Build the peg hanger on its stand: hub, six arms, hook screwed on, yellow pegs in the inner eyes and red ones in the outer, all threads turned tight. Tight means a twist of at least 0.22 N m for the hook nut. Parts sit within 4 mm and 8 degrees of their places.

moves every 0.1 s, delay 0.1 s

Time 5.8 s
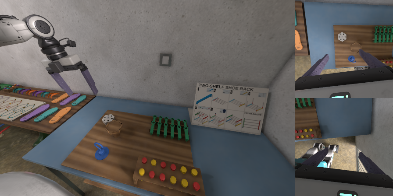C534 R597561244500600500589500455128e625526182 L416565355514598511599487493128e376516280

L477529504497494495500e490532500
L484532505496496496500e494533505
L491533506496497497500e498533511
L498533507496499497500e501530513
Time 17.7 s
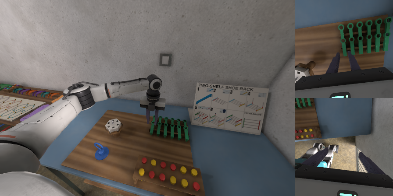C534 R597561244500600500589500455128e625525182 L507617353499600499598501478033e437551326

L500508500
hold
hold
hold
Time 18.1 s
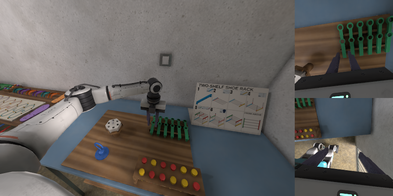C534 R597561244500600500589500455128e625525182 L507619353500600500598500478033e437552326

hold
L500510500
L500520500
L500524500500501500500
L500520501
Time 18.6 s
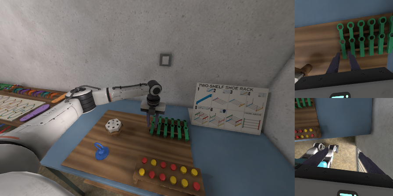C534 R597561244500600500589500455128e625525182 L507624353500600500598500478033e437555325

L499512500
L500504500
hold
hold
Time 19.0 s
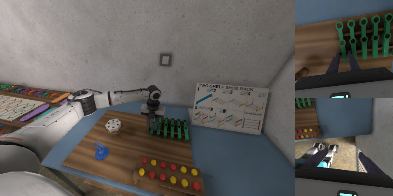C534 R597561244500600500589500455128e625525182 L507629353500600500597500477033e438556325

L500500500500500500467
hold
hold
hold
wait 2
